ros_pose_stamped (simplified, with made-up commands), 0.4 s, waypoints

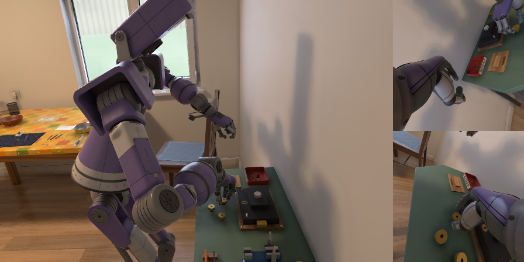R 333 -57 26, 0 0 -100, 60 80 0, 27, tips 15 26 124, 24 69 125, 6 68 125, -10 40 66. L 390 248 137, 34 6 -94, -71 67 -22, 10, tips 18 -29 107, 18 -64 108, 6 -44 74, -10 -41 66. Base. Camera 266 -961 686, -2 92 -38, 100 -1 -6
right_pose: {position: {x: 0.3333, y: -0.0567, z: 0.0260}, orientation: {x: 0.314, y: 0.949, z: 0.000, w: 0.000}}
right_gripper: {position: 0.0274}
right_thumb: {thumb_x: 0.0148, thumb_y: 0.0259, thumb_z: 0.1243}
right_index: {index_x: 0.0236, index_y: 0.0687, index_z: 0.1251}
right_middle: {middle_x: 0.0062, middle_y: 0.0678, middle_z: 0.1254}
right_ring: {ring_x: -0.0100, ring_y: 0.0402, ring_z: 0.0663}
left_pose: {position: {x: 0.3903, y: 0.2481, z: 0.1373}, orientation: {x: -0.402, y: 0.899, z: -0.044, w: 0.169}}
left_gripper: {position: 0.0097}
left_thumb: {thumb_x: 0.0177, thumb_y: -0.0292, thumb_z: 0.1067}
left_index: {index_x: 0.0177, index_y: -0.0643, index_z: 0.1079}
left_middle: {middle_x: 0.0064, middle_y: -0.0436, middle_z: 0.0738}
left_ring: {ring_x: -0.0099, ring_y: -0.0406, ring_z: 0.0656}
base: {forward: 0.0000, left: 0.0000, turn_left: 0.000}

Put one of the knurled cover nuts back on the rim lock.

right_pose: {position: {x: 0.3331, y: -0.0566, z: 0.0212}, orientation: {x: 0.314, y: 0.949, z: 0.000, w: 0.001}}
right_gripper: {position: 0.0182}
right_thumb: {thumb_x: 0.0148, thumb_y: 0.0308, thumb_z: 0.1238}
right_index: {index_x: 0.0236, index_y: 0.0637, index_z: 0.1251}
right_middle: {middle_x: 0.0062, middle_y: 0.0634, middle_z: 0.1254}
right_ring: {ring_x: -0.0099, ring_y: 0.0402, ring_z: 0.0659}
left_pose: {position: {x: 0.3903, y: 0.2481, z: 0.1374}, orientation: {x: -0.402, y: 0.899, z: -0.044, w: 0.169}}
left_thumb: {thumb_x: 0.0177, thumb_y: -0.0286, thumb_z: 0.1066}
left_index: {index_x: 0.0177, index_y: -0.0642, index_z: 0.1079}
left_middle: {middle_x: 0.0063, middle_y: -0.0437, middle_z: 0.0740}
left_ring: {ring_x: -0.0099, ring_y: -0.0406, ring_z: 0.0651}
